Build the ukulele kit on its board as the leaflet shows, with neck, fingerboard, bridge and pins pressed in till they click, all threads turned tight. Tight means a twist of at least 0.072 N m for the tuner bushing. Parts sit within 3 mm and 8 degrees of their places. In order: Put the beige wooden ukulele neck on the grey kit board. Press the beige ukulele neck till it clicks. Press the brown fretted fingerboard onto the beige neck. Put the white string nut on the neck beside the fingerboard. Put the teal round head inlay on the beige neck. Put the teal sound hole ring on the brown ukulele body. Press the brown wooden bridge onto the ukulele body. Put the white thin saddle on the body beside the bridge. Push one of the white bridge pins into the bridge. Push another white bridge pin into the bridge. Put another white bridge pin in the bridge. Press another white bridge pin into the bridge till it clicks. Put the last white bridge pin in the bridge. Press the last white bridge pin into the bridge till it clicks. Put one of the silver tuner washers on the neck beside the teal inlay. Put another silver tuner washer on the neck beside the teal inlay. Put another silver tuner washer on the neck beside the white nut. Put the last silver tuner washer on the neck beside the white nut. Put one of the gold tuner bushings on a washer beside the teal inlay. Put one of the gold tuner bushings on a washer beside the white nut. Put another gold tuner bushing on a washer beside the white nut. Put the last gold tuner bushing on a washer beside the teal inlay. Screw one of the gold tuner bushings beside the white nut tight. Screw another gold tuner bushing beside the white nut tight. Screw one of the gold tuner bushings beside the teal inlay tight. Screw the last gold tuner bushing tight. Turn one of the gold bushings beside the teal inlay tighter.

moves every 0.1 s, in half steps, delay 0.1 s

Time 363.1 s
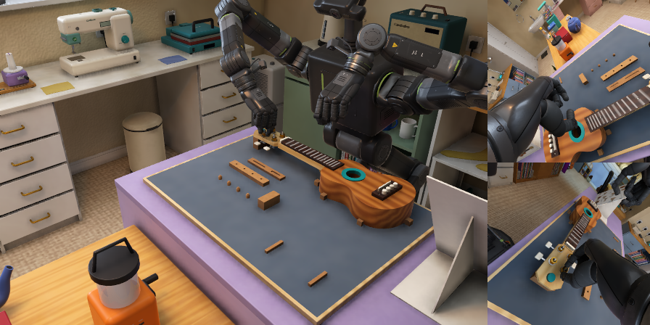C531 R513651549500600500573500432005t516532625i516560625m507545563r490543556l478542551e486580634 L552623500499600500577500564010t517471606i517435608m506457574r490460566l479461559e641596490

R500494502500446500500t500494500i499505500m500500501r500499501l500500501
R498496500500424500500t500494499m500499505r500498504l500499504
R498498498500402500500t499496499m500499504l500499503
R498500498500386500500m500499507r500498506l501498505
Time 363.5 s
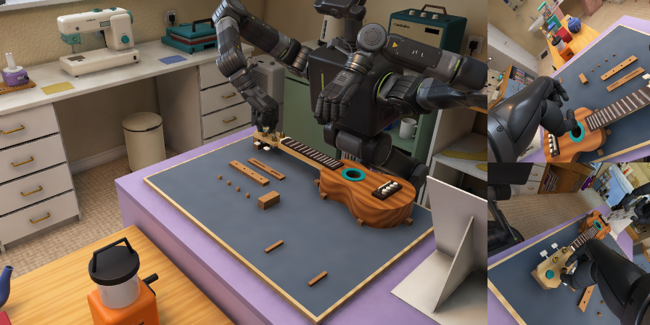C531 R513649550500600500594500466010t516528625i515564625m507544565r490542558l478541553e483588625 L552623500499600500577500564010t517471606i517435608m506457574r490460566l479461559e641596490

R498502498502376500500r500500504l500500503e521530407
R498502500502370500500r500500504l500500503
R498502498502370502500m499500502r500500502l500500502
R498504498500370502500m499500502r500500502
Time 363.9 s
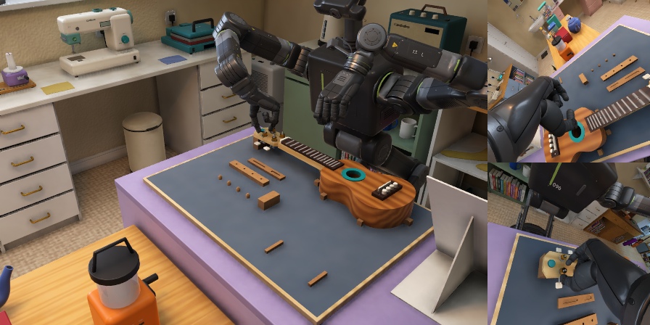C531 R513649550500600499593500536011t515528624i515565625m507543571r490541563l478540557e486594611 L552622500499600500577500564010t517471606i517435608m506457574r490460566l479461559e641596490

R498504498502370502500m500500502r500500502e547498439
R498502498502370502500m500500502l501500501e552474457
R496502498502370502500m500500502r500499501e559446475
R496502498500370502500e546442496
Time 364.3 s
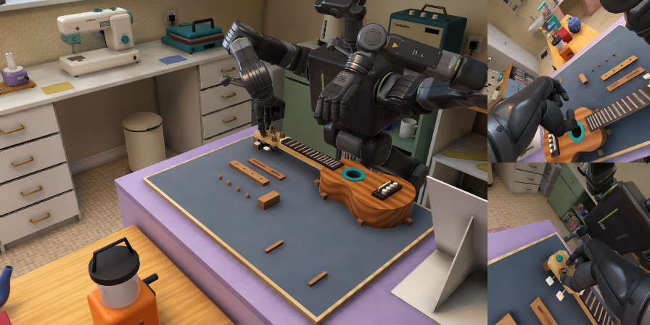C531 R513649550500600499532501595011t515528624i515565625m506543573r490541565l478540558e494596597 L552623500500600500577500564010t517471606i517435608m506457574r490460566l479461559e641596490

R496502498500370502500l500499501
R496502498500372502500e526438529
R494502498500372502500e530420544
R496500500502372500500
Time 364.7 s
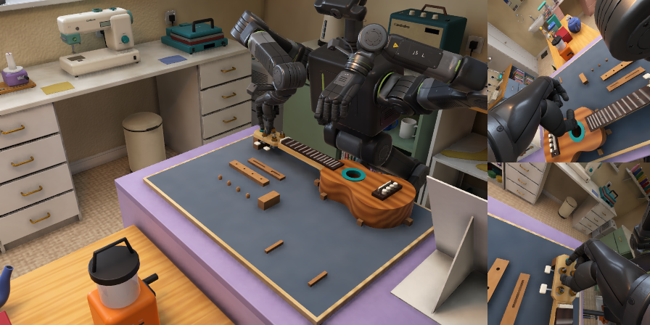C531 R513649550500600499439500580011t515528624i515565625m506543574r490540566l479539560e502583600 L552623500499600500577500564010t517471606i517435608m506457574r490460566l479461559e641596490

R498502498502368500500e481460567
R496502496500370500500
R496502498500372500500
R498502500500372498500
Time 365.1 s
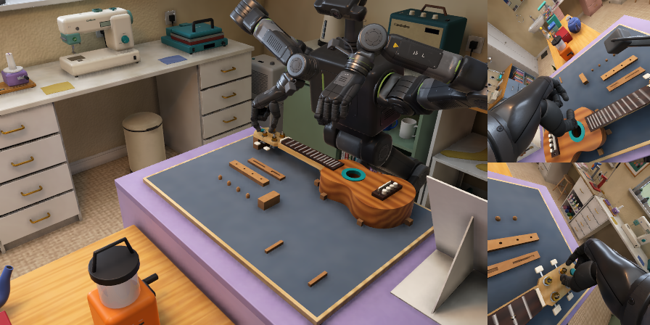C531 R513649549500600500400500504011t515528624i515565625m506543574r490540566l478539560e495579613 L552623500499600500577500564010t517471606i517435608m506457574r490460566l479461559e641596490

R498502500500370498500
R498502498500372500500
R498504498500380500500
R498510498500394500500
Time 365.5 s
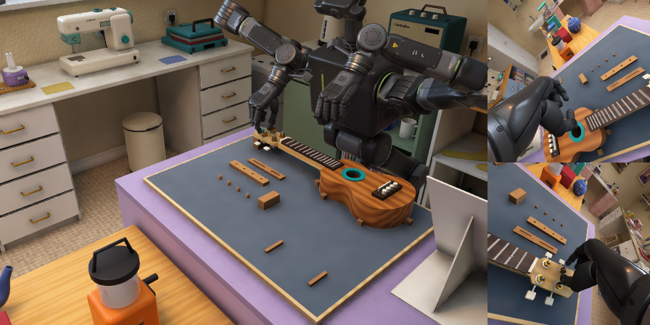C531 R513649550499600501433500426011t515528624i515565625m506543574r490540566l478539560e480589631 L552623500499600500577500564010t517471606i517435608m506457574r490460566l479461559e641596490

R498514498500418498500e465544562
R498516496500440498500
R498512496500460498500t500504500i500495500
R498508498500478498500
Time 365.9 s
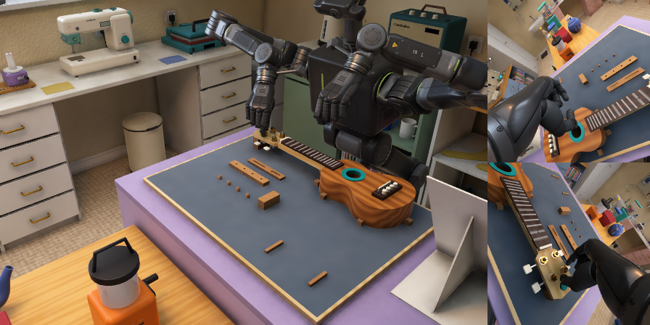C531 R513651549499600500479500402011t515528624i515565625m506543574r490540566l478539560e475597639 L552622501499600500577500564010t517471606i517435608m506457574r490460566l479461559e641596490

R496504498t500504500i501494500
R498504498500500498500t500504500i501494500
R498504498500504498500i501494500
Rt500501500i500500499
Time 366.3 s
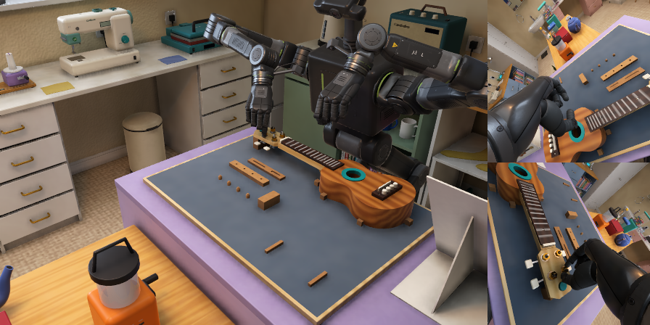C531 R513652549500600500484500401003t515533624i516559626m506543574r490540566l478539560e474598640 L552623500499600500577500564010t517471606i517435608m506457574r490460566l479461559e641596490

Rt501504499i501494498l500500499
Rt501510497i502488496m500500497r500500497l501500497
Rt502513495i503484494
R498502498500502500500t501513496m500500497r500500497l501501497
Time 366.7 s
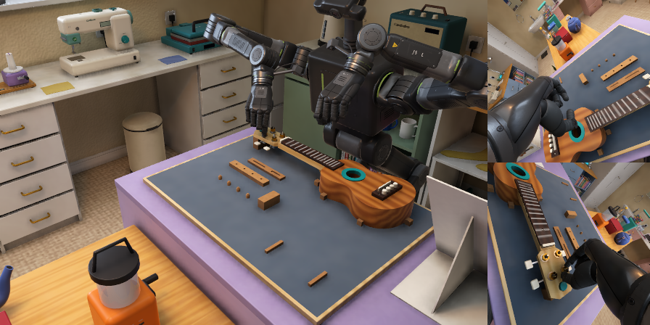C531 R513652549500600500483500401001t515534624i516558626m506543573r490540564l479539558e474598640 L552623500499600500577500564010t517471606i517435608m506457574r490460566l479461559e641596490

R498502498500518500500t501513496i502484494m500500497r500500497l501501497
R498500498500540500500t501514496i501486495m500500497
R498500500502566500500t502514496m500500497r500500497l500500498
R496500500502586500500m500500497r500500497l500500498e543438444
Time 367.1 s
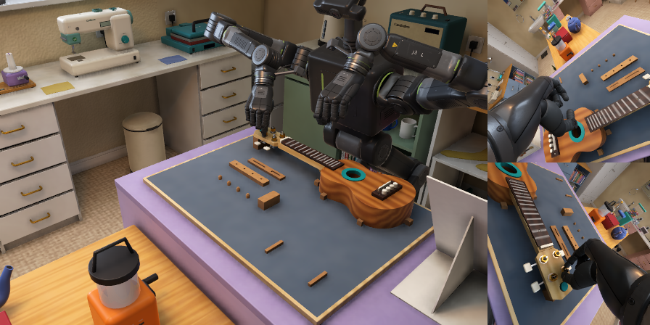C531 R513652549500600500467500406001t514534624i516557625m506543569r490540561l479540555e476595636 L552623500499600500577500564010t517471606i517435608m506457574r490460566l479461559e641596490

R496502498500608502500
R496502498500622502500i503485495m500500497r500501498l500501498
R498502498500628500500e577446398
R498502498500630500500i502486495m500500497
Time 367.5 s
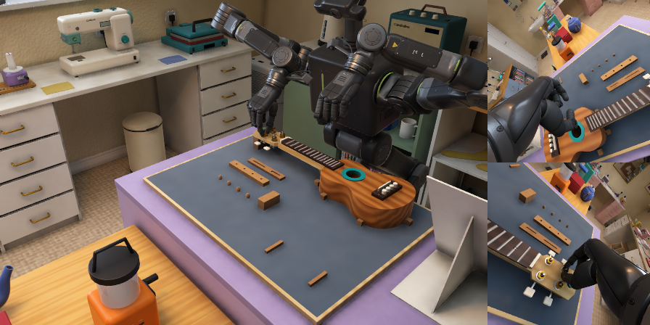C531 R513652550500600500418500442001t515533624i516556625m506544566r490540558l479540553e484587624 L552622500499600500577500564010t517471606i517435608m506457574r490460566l479461559e641596490

R498502498500630500500m500501498r500501499l500501499
R498502498502630500500
R498502498502632500500e561492433
R500502498500630500500t504515495i502487495m500501499r499501499
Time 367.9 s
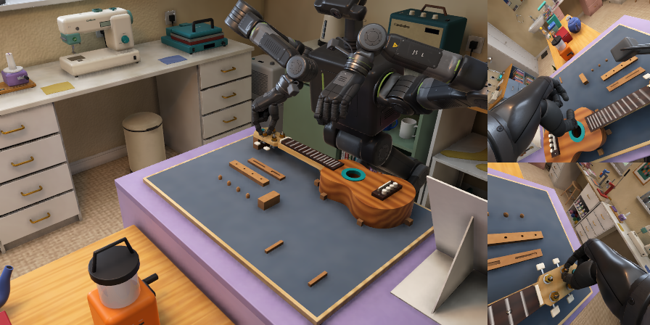C531 R512652550500600500407500537002t514533624i516556626m506545563r490541557l478541551e499583603 L552623500499600500577500564010t517471606i517435608m506457574r490460566l479461559e641596490

R500502498500630500500e508536460
R500502498500626498500e482554471
R498504496500612498500
R498502496500594500500
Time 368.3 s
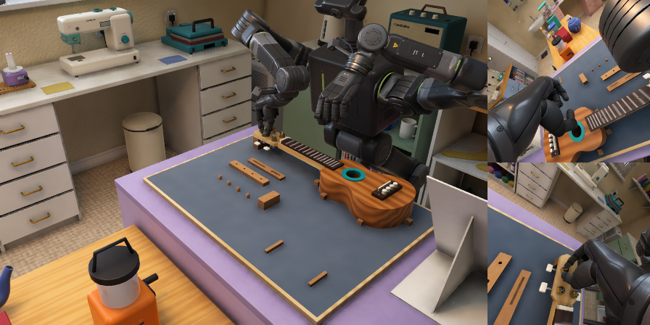C531 R513652550499600500458500591002t514534624i516557626m506545563r490542556l478542551e500590596 L552623500499600500577500564010t517471606i517435608m506457574r490460566l479461559e641596490

R500502498500572500500
R498502498500552498500t503511497i502489496r500501500
R496502498498528498500t501504499i501496499
Rt499500500i500501500r500499500
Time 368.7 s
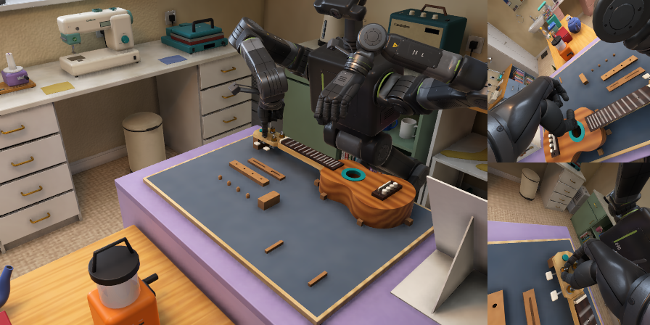C531 R513652550500600501512499599002t515533624i516557626m506545563r490542556l478542551e497594595 L552623500499600500577500564010t517471606i517435608m506457574r490460566l479461559e641596490

Rt500499500i500501500r500499500
Rt500498500i499502500
Rt500498500i499502500
Rt500497500i499503500
Rt501499500
Rt501501500i500503500m500500502r500499502l500499502
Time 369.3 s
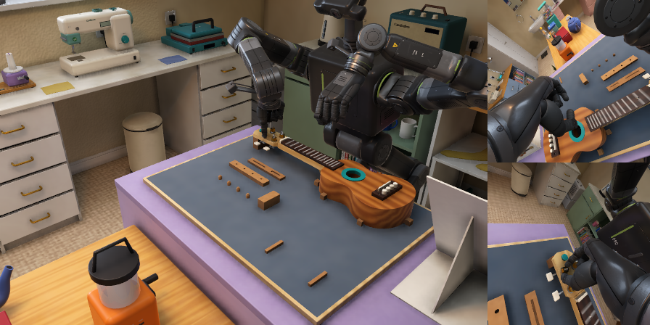C531 R513652550500600500514500599008t514530624i515561626m506545563r490541556l478542551e497594596 L552623500499600500577500564010t517471606i517435608m506457574r490460566l479461559e641596490

R498502498t501501500l500498502
R498502498502500500500
R498506498506494500500m500501503r500500503l501499504
R496508498510488499500m500498506r500500504e519486489
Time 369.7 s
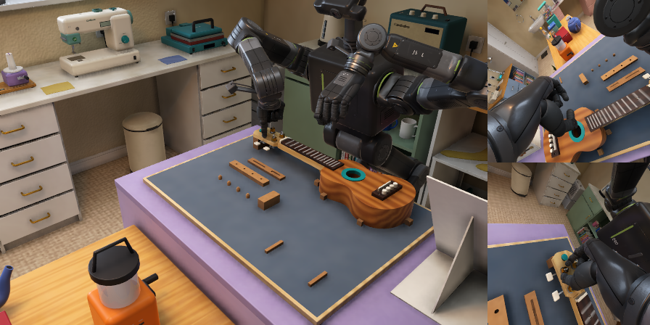C531 R513652550500600501513499599008t515531624i516563626m506546565r490540559l478539554e498594595 L552623500499600500577500564010t517471606i517435608m506457574r490460566l479461559e641596490

R496508498508490500500m500499504r500499504l501499503e520480495
Rr500500502l500500502e510482503
R498508498502498498500m500500502r500500502l500500502
Ri500500499r500500502
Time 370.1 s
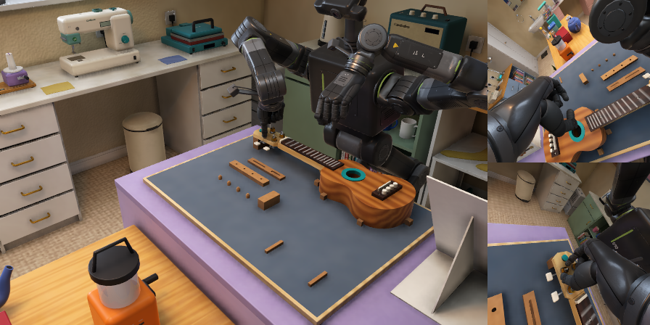C531 R513652550500600505508495600008t515531624i516563626m507544569r490540563l478539557e500593593 L552623500499600500577500564010t517471606i517435608m506457574r490460566l479461559e641596490

Rr500500502
Rm500500502
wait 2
R496508496
Rt500505500i500497500m500500502r500500501l500500501
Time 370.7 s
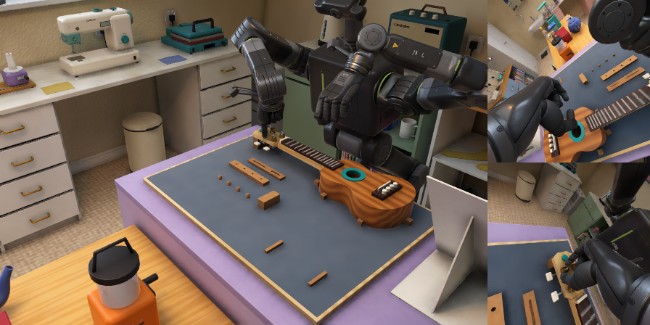C531 R513652550500600505508495600007t515531624i516563625m507544572r490540565l478539558e500593593 L552623500499600500577500564010t517471606i517435608m506457574r490460566l479461559e641596490

R498508496
Ri500496500
Rt500505500i500496501
Rt500505500i500501500
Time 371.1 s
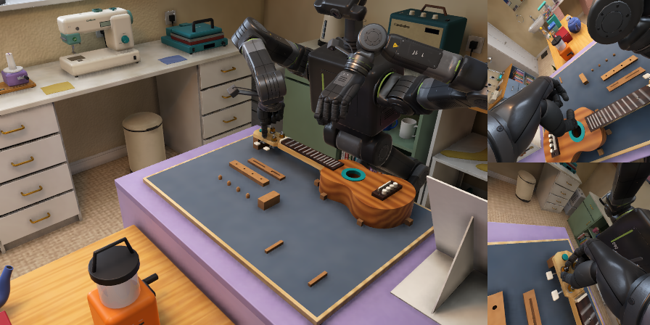C531 R513652549500600505508495600004t516533625i516561625m507544574r490540566l478539559e501593593 L552623500499600500577500564010t517471606i517435608m506457574r490460566l479461559e641596490

Rt500506500
Rt499508499
Rt500509497i501492498
R496510500t501522491i503479493m500499497r500501498l501500498
Rt503533484i506468486r500500497
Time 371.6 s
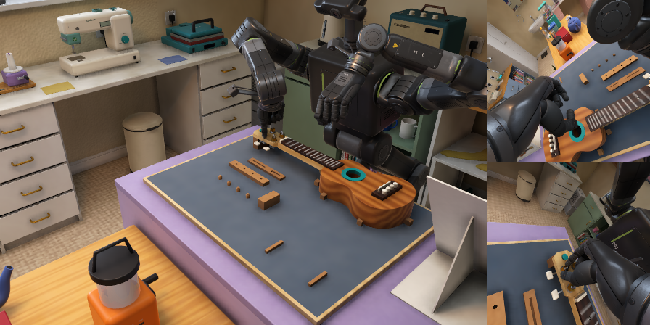C531 R513652549500600504508496600001t516535625i516560625m507544574r490540566l478539559e501593593 L552623500499600500577500564010t517471606i517435608m506457574r490460566l479461559e641596490

Rt504536482i507467483m500500497l501501497
Rm500500497r500500497
R496508500502514500500t505535482m500500497r500500497l501500498
R498508500502536500500m500500497r500500497l500500498e481508513
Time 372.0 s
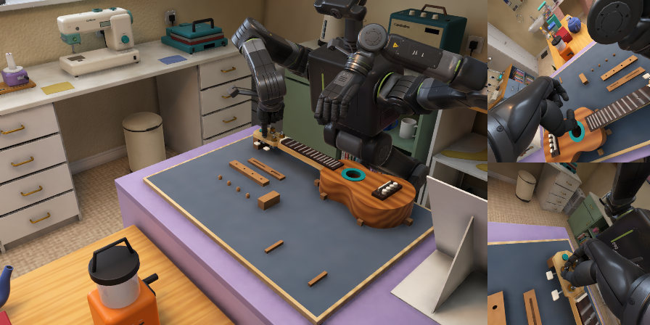C531 R513652549500600505510495599000t515537625i516558625m507544570r490540562l479540556e500593593 L552623500499600500577500564010t517471606i517435608m506457574r490460566l479461559e641596490

R496508500500554500500m500500497r500500497l500500498e473508519
R496508500500558498500e473502525
R498508500500546498500m500500497r500501497l500501498e483490523
R500508498502526498500
